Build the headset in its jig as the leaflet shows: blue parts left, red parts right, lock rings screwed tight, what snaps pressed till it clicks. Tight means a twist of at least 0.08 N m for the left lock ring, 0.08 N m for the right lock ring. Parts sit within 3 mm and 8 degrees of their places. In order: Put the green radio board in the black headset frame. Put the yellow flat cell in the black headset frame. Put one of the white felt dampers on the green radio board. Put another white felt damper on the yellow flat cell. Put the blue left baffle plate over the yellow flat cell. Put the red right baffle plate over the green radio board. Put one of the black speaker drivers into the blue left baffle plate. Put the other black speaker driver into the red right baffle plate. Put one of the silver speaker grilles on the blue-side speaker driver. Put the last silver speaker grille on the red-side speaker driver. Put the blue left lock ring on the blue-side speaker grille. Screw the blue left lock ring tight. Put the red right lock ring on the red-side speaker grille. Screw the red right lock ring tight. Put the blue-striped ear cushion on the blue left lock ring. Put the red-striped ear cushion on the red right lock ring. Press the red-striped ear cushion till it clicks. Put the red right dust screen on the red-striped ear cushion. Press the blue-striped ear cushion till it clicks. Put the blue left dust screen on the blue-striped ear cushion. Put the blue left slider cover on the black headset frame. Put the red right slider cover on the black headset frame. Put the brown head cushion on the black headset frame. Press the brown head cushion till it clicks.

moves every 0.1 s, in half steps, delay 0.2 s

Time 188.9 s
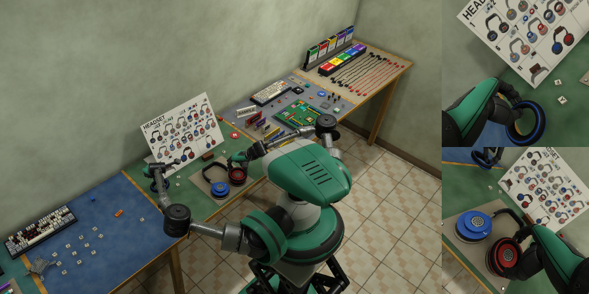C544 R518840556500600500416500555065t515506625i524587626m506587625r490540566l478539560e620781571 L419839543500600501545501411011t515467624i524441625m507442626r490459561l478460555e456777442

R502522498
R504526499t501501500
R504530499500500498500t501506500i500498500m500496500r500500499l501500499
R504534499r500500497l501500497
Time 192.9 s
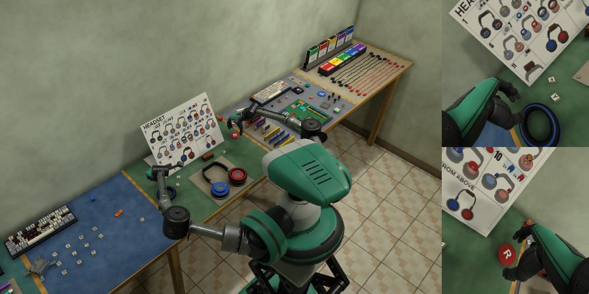C544 R519846641500600500433500574069t515505624i524588625m506589625r490541566l479539559e602788571 L422843542500600500545500411029t515475624i524431626m507431625r490460566l478461560e456778440

hold
hold
R500512500 L504508501
R500522500 L511516502e501496506
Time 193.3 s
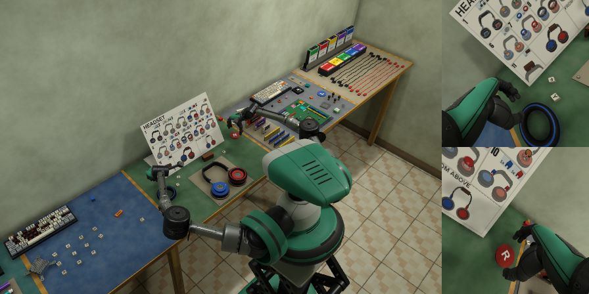C544 R519847641500600500433500574069t515505624i524588625m506589625r490541566l479539559e602787571 L422843542500600501545500411029t515475624i524431626m507431625r490460566l478461560e456778440

R498532498500502498500 L513526504
R498532498 L513528506
R500528498 L509532502498500498500
R500520500 L504526501
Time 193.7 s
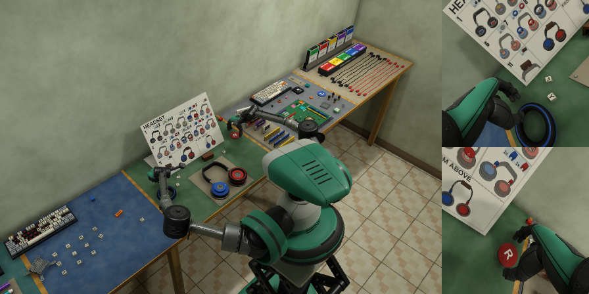C544 R518852641500600500434500575069t515505624i524588625m506589625r490541566l479539559e600790571 L425848543500600500546500411029t515475624i524431626m507431625r490460566l478461560e456778441

R500510500 L500520500500500500500
L500516498
hold
hold
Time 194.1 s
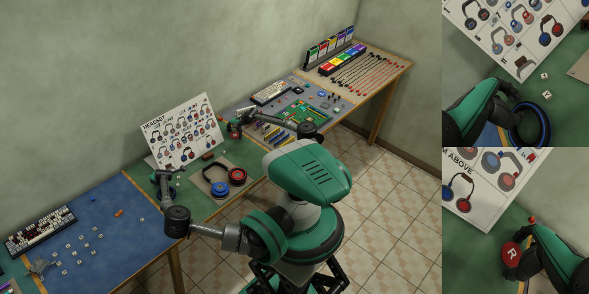C544 R518855641500600500434500575068t515505624i524588625m506588625r490541566l479539559e600791571 L425852543500600500545500411029t515475624i524431626m507431625r490460566l478461560e456781442

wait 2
Rm501500501
Rt500506500i500495500m500495500
R500504500498498500500
Ri500495500m500495500
Rt500505500i500495500m500495500
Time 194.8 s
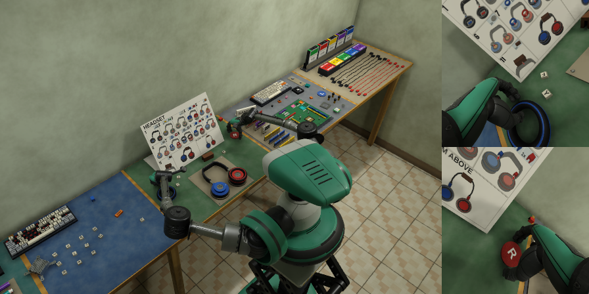C544 R518855641500600501434500575064t515507624i524586625m506588625r490541566l479539559e600791571 L425853543500600500545500411029t515475624i524431626m507431625r490460566l478461560e456781442

Rt500505500i500495500m500495500
Rt500505500i500495500
Rt500505500i500495500m500495500
Rm500495500
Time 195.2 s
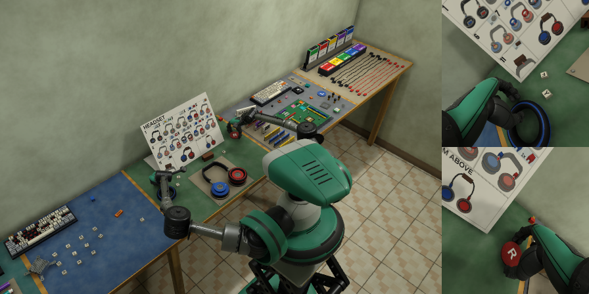C544 R518855641499600500433500574056t515511624i524582625m506583625r490541566l479539559e600791571 L425853543500600500545500411029t515475624i524431626m507431625r490460566l478461560e456781442

Rt500499500i500500499m500495500
Rt500503500i500499500m500499500
Rt500504500r500500498l500501499
Ri500498500r500500497l500501498
hold
Rr500500498l500500498
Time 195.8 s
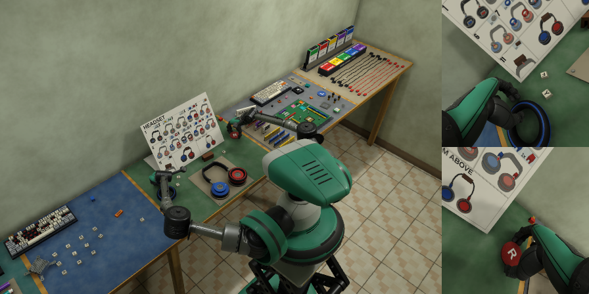C544 R518855641500600500433500574054t515512624i524580625m506580625r490541565l479539559e600791571 L425853543500600500545500411029t515475624i524431626m507431625r490460566l478461560e456781442

R502504500
R502502500
R502494500
R502478500
R502454498m500498500
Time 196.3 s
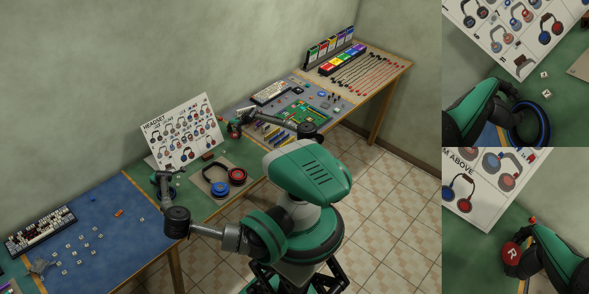C544 R518854641500600500433500574053t515512624i524580625m506580625r490541562l479540556e600791571 L425853543500600500545500411029t515475624i524431626m507431625r490460566l478461560e456781442

R498432490498496500500
R493422475498482500500t501504500
R488420456500466500500
R485432434500450500500e533476502
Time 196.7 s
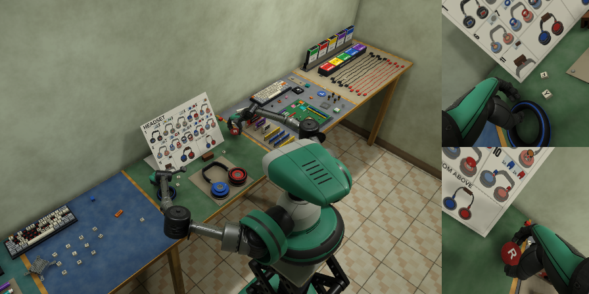C544 R518842639500600499429500571052t515513624i524580625m506580625r490541562l479540556e603786571 L425853543500600500545500411029t515475624i524431626m507431625r490460566l478461560e456781442

R479448412500436500500e527484503
R475468399500426498500e518496501
R474480393498420498500e508506499
R473484391498418500500
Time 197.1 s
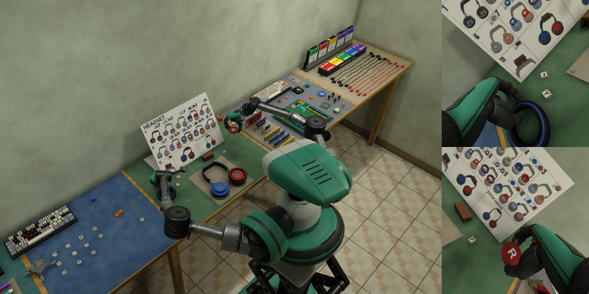C544 R514831623501600500407500536052t515513625i524580625m506580625r490541562l479540556e608783571 L425853543500600500545500411029t515475624i524431626m507431625r490460566l478461560e456781442

R474482395498422500500
R477484411498434500500
R484486436498452500500
R491490463498472500500
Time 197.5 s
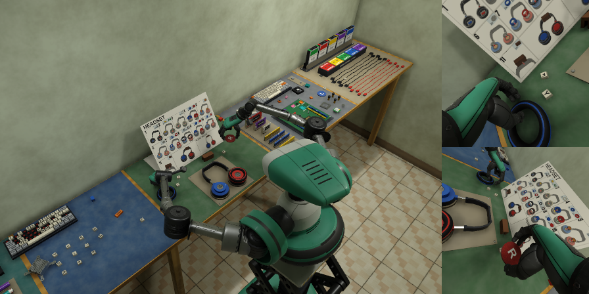C544 R509828602500600500401500484051t515513625i524580625m506580625r490541562l479540556e606785571 L425853543500600500545500411029t515475624i524431626m507431625r490460566l478461560e456781442

R497496484498488498500t499503500i500497500m500498500
hold
R500500500
hold
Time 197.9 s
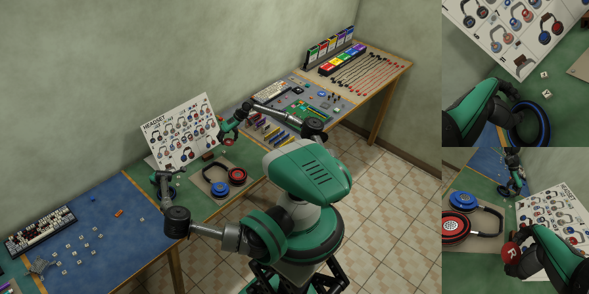C544 R508826597501600500404501471051t515513625i524579625m506579625r490541562l479540556e604785571 L425853543500600500545500411029t515475624i524431626m507431625r490460566l478461560e456781442

L500500500t500495500i500507499m500504500
L500502500
Lm500504500
Lt499496500i500505500m500505500
L500500500
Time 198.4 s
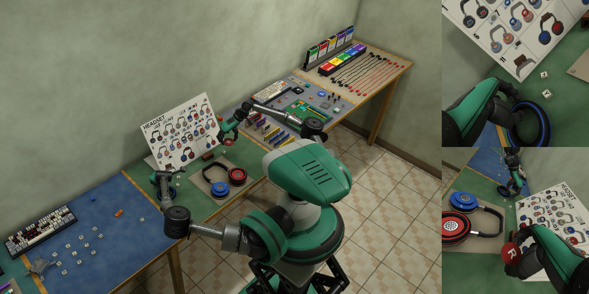C544 R507826597501600499404501471051t515513625i524579625m506579625r490541562l479540556e604785571 L425853543500600500545500411020t516471624i524437625m507434625r490460566l478461560e456781442

Rt501504499m500498499 Lt500497500i500504500m500505500
Lt500501500i500499500m500505500
Lm500505500
Lt500498500i499501500m499500500
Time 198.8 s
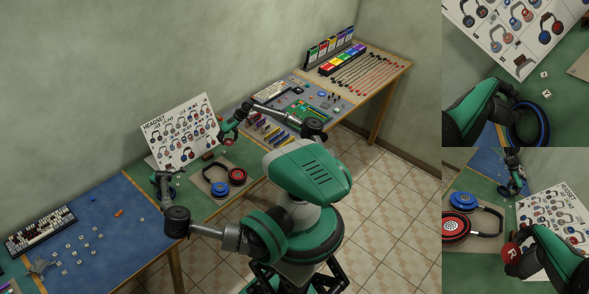C544 R507826597501600499404501471050t515513624i524579625m506579625r490541562l479540556e604785571 L425853543500600500545500411014t515469624i524440626m507439625r490460566l478461560e456781442

Lt501492498i499504499m500500499r500500499l500500498
Lt501491498m500500499r500500497l501500497
Lt500493498i500504499m500502499
L500498500m500503499r500500497l501499497
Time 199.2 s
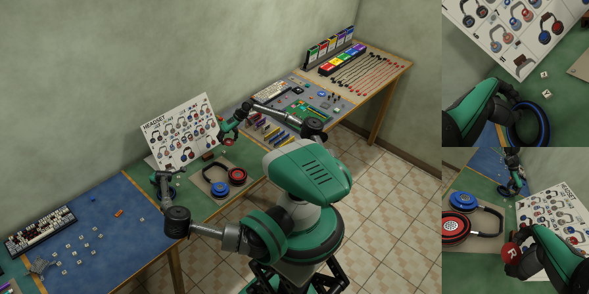C544 R507826597501600499404501471050t515514624i524578625m506579625r490541562l479540556e604785571 L425853543500600500545500411013t515469624i524440625m506440625r490460565l478461559e456781442

L500494500t500495499r500500497
L500482500l500500498
L500466500r500499498l500500498
L506450499
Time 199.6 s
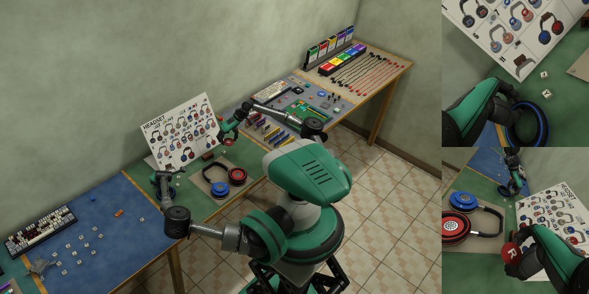C544 R507826597501600499404501471050t515514624i524578625m506579625r490541562l479540556e604785571 L425852543500600500545500411012t515468624i524441625m507440625r491460561l479460556e456780442

L518440499
L543444502r499499499l500499499e502464487
L570460503
L594476503
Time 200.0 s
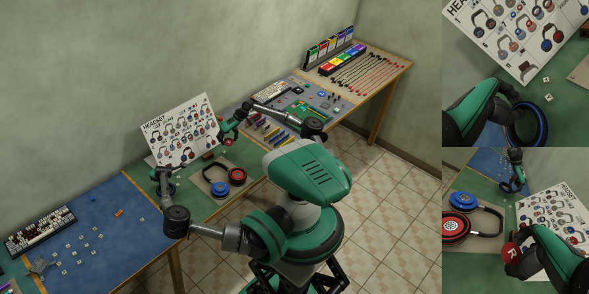C544 R507826597501600499404501471050t515514624i524578625m506579625r490541562l479540556e604785571 L427842543500600500545500411012t515468624i524441625m507441625r491459560l479460554e456775440

L607484504
L613490505
L613492505e509474513
L613492505t502494498
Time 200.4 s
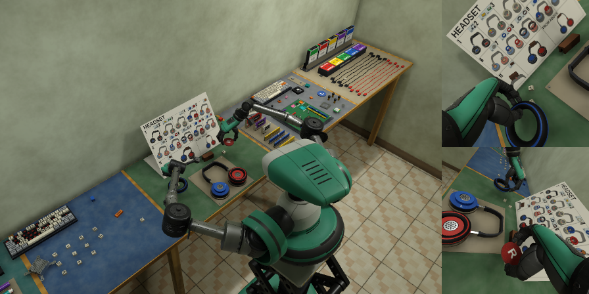C544 R507826597501600499404501471050t515514624i524578625m506579625r490541562l479540556e604785571 L447837544500600500546500411012t515468624i524442625m507441625r490458559l478459553e456770439

L613490505
L611492503
L605490505e517480535
L588492504
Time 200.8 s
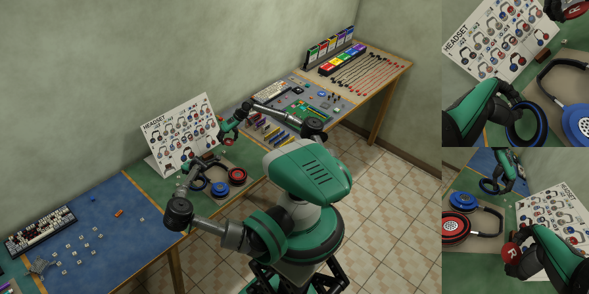C544 R507826597501600499404501471049t515514624i524578625m506579625r490541562l479540556e604785571 L470836545500600500546500411012t515468624i524441625m507441625r490458559l478459553e459766444

L564496502
L537496503500502500500
L516498499
hold
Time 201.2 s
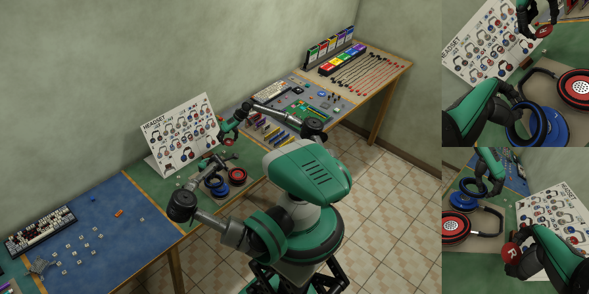C544 R508826597501600499404501471049t515514624i524578625m506578625r490541562l479540556e604785571 L486834546500600500545500411011t516468624i524441625m507441625r490458559l478459553e461764449

hold
hold
L504508501t500495499i499503499
L511516502
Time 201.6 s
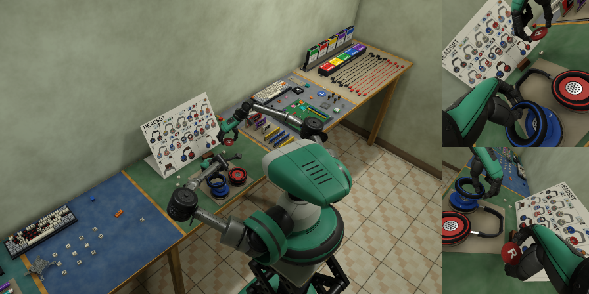C544 R507826597501600499404501471049t515514624i524578625m506578625r490541562l479540556e604785571 L487834546500600500545500411011t516468624i524441625m507441625r490458559l478459553e461763449

L517526503498500500500
L517532503
L513532502
Rt499503500 L506528501e502508510
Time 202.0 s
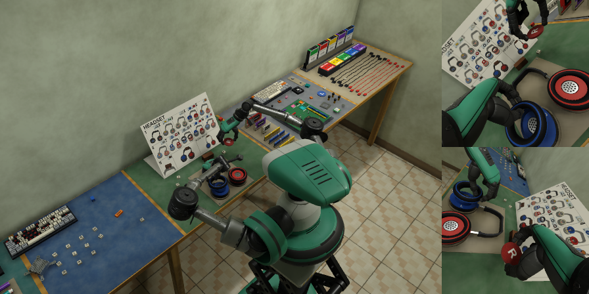C544 R507826597501600499404501471049t515514624i524578625m506578625r490541562l479540556e604785571 L490839547500600499545499411011t515468624i524442625m507441625r490458559l478459553e462766452

L502520500e501506506
L500514500e501504504
L500508498
hold
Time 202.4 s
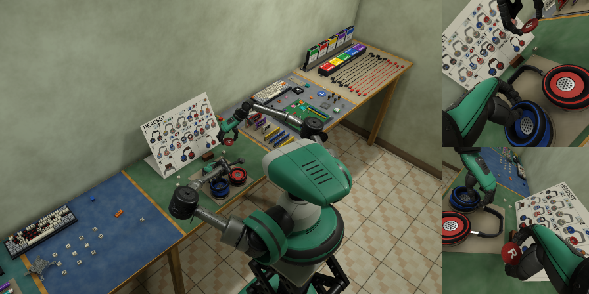C544 R507826597501600499404501471049t514514624i524578625m506578625r490541562l479540556e604785571 L491843547500600499545500411011t515467624i524442625m507441625r490458559l478459553e462767454

hold
hold
L498502500500498500500t501497500
L498498500t500499500i500501500m500501500
Lt500501500i500499500m500499500
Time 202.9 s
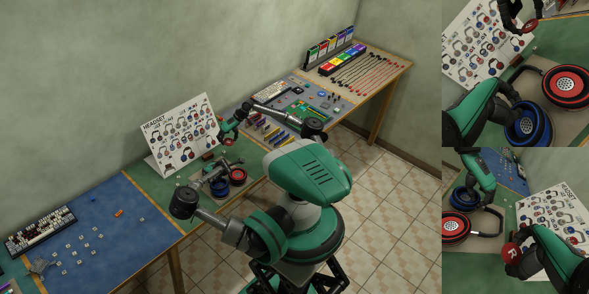C544 R508826597501600499404501471049t514514624i524578625m506578625r490541562l479540556e604785571 L491843547500600499545499411010t515467624i524441625m507441625r490458559l478459553e462767454

Rt501503500i499498500 L500496498t500501500i500498500m500498500
Lt500502500i500498500m500498500
Lt500503500i500497500m500497500
L500494500t500506500i500493500m500493500r500500501l500500501
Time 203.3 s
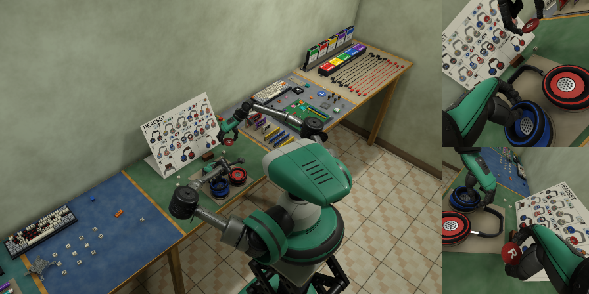C544 R507826597501600499404501471049t515514624i524578625m506578625r490541562l479540556e604785571 L491843547500600499546499411013t515468624i524440625m507439625r490458559l478459553e462767453

L500490500t500511500i500488500m500488500r500501503l500502502
L500484500t500516500i500484500m500484500r500502503l501502503
L502482498t500519500i500482500m500483500r500502503l501501503
L505486493t500515500i500486500m500486500r500501503l501501502
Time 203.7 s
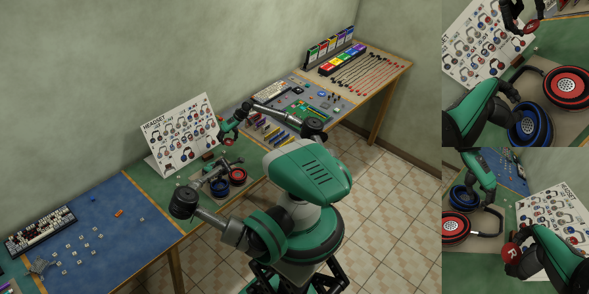C544 R507826597501600499404501471049t515514624i523578625m506578625r490541562l479540556e604785571 L491841547500600499546500411031t515476624i524430626m507430625r490459561l478460555e462766453

L508492488t500508500l500500502
L509498484l500500502
L507498482r500499501
L507500482r500499501l500500501
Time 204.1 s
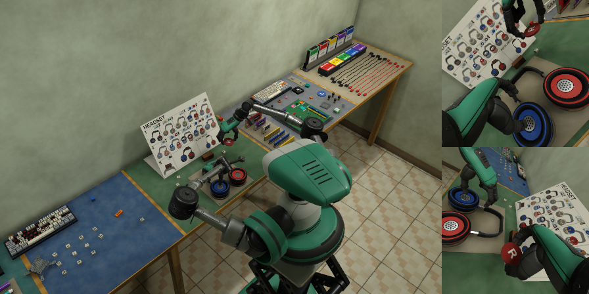C544 R507826597501600499404501471049t515514624i523578625m506578625r490541562l479540556e604785571 L492839545500600500546500411064t514493624i524414626m507414625r490461564l479461558e462765452

L507500484r500499501
L509500484e498494490
L509500484e498492490
L511500482e496496489
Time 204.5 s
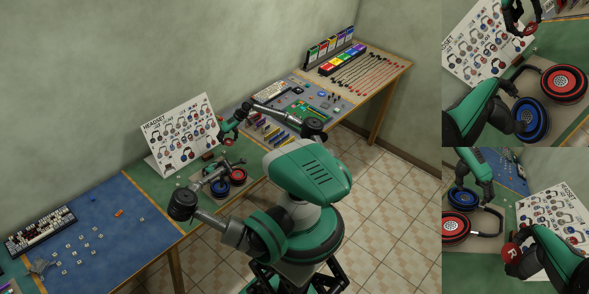C544 R507826597501600499404501471049t515514624i523578625m506578625r490541562l479540556e604785571 L493839542500600500546500411065t514493624i524414626m507413625r490460566l478461559e461765450

L509500484500500498500e496498489
L508498486
L504500489
L503500495
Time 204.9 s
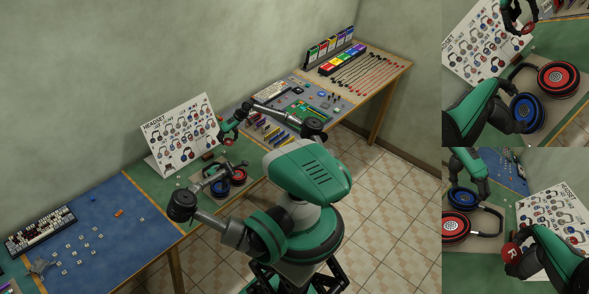C544 R507826597501600499404501471049t515514624i523578625m506578625r490541562l479540556e604785571 L495839538501600500546500411065t514493624i524414626m507413625r490460566l478461559e461764448

hold
hold
hold
L502504500
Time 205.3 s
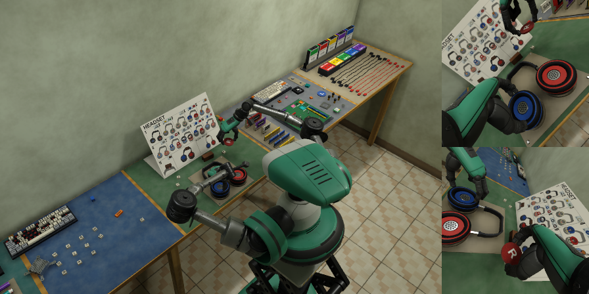C544 R507826597501600499404501471049t515514624i523578625m506578625r490541562l479540556e604785571 L496839537501600500546499411065t514493624i524414626m507413625r490460566l478461559e461764448

L502512500502500502500
L502518500
L502520500
L502522500t501500500
L502526498
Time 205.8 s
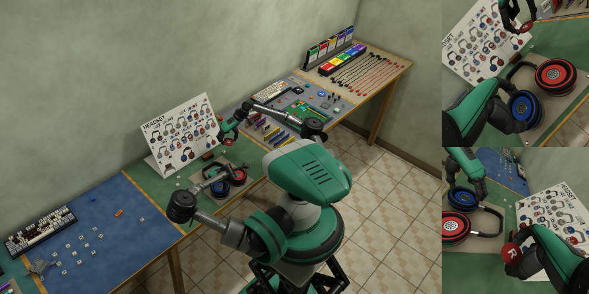C544 R507826597501600499404501471049t515514624i523578625m506578625r490541562l479540556e604785571 L496841538500600501546501411065t514494624i524414626m507413625r490460566l478461559e460765448

L500530498t502498501m500502501
L499534496
L501536496t503496501m500503501
Lt503495501m500501501
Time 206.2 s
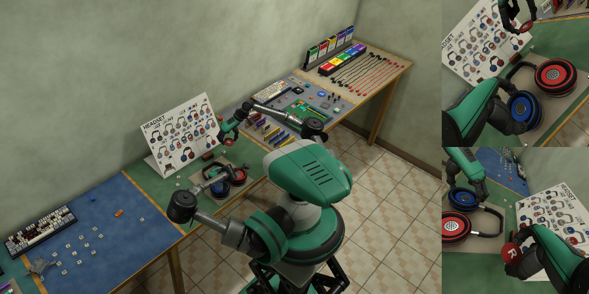C544 R508826597501600499404501471049t515514624i523578625m506578625r490541562l479540556e604785571 L496842538500600501546501411069t513496624i524414626m506411625r490460566l478461559e461766449

L501536494t503491501i500502500m500503501r500500499l501499499
Lt503491501r500500497l501499498
Rt499503500i501498500 Ll501500497
Lr500500497l500500497
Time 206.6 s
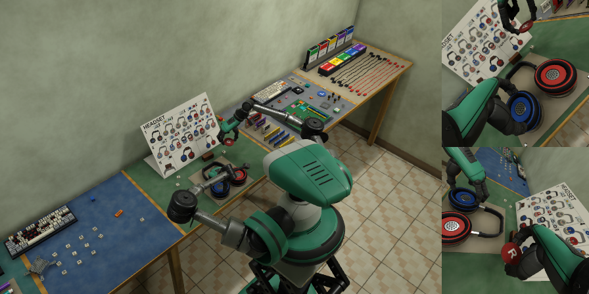C544 R508826597501600499404501471049t515514624i523578625m506578625r490541562l479540556e604785571 L496842538499600501546501411069t512497624i524414626m506411625r490460565l479461558e461766449

Lr500500497
L499532494t503492501r500500498
L499522494t503495501i500499500m501502501r500500501l500500501
L499506496t503498501i500498500m501501501r500499503l500500503
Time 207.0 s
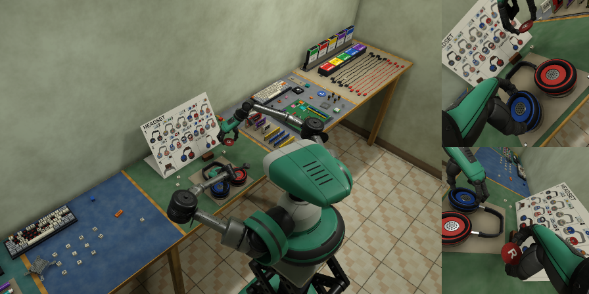C544 R508826597501600499404501471049t514514624i524578625m506578625r490541562l479540556e604785571 L496842538499600501546501411069t512496624i524414626m506411625r490460561l479461555e461766449

L499488496t502499501i500498500m500501501r500499504
Rt501504500 L500464498t502500500i500498500r500500502
L502442498i500499500r500500502l500500502e505468485
L502440498r500501501
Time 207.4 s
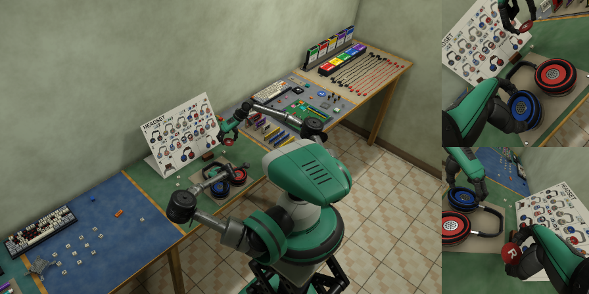C544 R507827597501600499404501471049t514514624i524578625m506578625r490541562l479540556e604785571 L496839538500600500546500411068t515495625i524412626m506411626r490459565l478461558e460765448

L500452500
L498472500l501500500
L498488500
hold
